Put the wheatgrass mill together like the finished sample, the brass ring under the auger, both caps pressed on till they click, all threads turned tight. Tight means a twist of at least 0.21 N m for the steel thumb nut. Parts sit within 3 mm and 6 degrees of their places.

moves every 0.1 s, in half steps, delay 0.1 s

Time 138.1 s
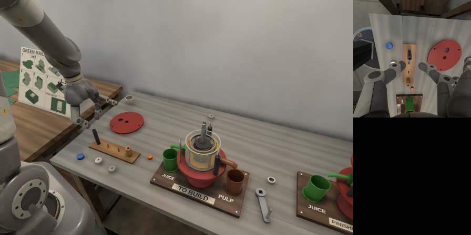C537 R410632417503600505543494590032t500471676i530624657m500526678r470619662e418497340

Re493500501
hold
hold
R500500500
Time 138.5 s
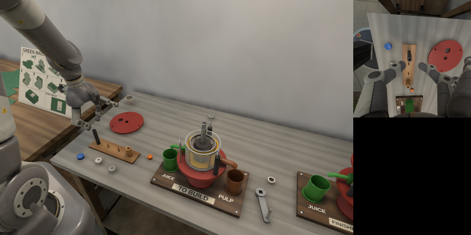C537 R410633418503600506543493590032t500471676i530624657m500526678r470619662e417497341

R500502500
R499506499
R497512497
R496524496
R496536496
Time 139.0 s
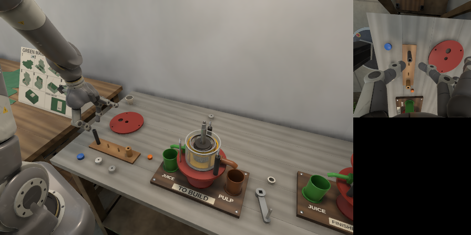C537 R410634417502600506543493590032t500471676i530624657m500526678r470619662e417497342

R499542496
R500538497
R500528500
R500516500
